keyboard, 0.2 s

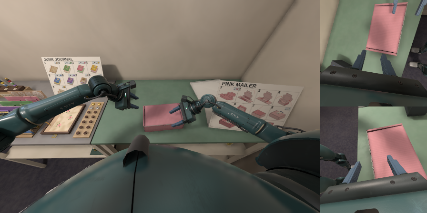R 71 503 331, -72 69 0, -9 -10 99, 74. L -127 418 375, 41 83 38, 10 37 -92, 42. Base. Head -9 50. Camera 626, 0 77 64, 100 0 0

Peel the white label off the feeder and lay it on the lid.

R> r3
